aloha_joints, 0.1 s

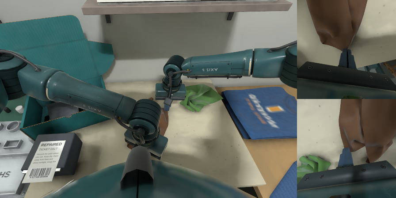R joints 88 26 -110 86 -90 67 -116, 491 -104 13, 0 3 -100, 6 100 3, 0. L joints 85 12 -107 117 -103 77 76, 289 -6 33, 0 1 -100, -52 -86 -1, 2. Torso joints 432. Base. Head -3 48. Camera 108 -4 499, 67 -4 -74, -5 -100 0
[1.480, 0.215, -1.860, 2.044, -1.796, 1.349, 1.328, 0.02, 1.528, 0.446, -1.916, 1.503, -1.574, 1.178, -2.023, 0.00, 0.432, 0.000, 0.000, 0.000, -0.053, 0.838]

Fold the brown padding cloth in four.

[1.477, 0.214, -1.859, 2.046, -1.798, 1.349, 1.342, 0.02, 1.527, 0.446, -1.916, 1.502, -1.574, 1.176, -2.023, 0.00, 0.432, 0.000, 0.000, 0.000, -0.053, 0.837]
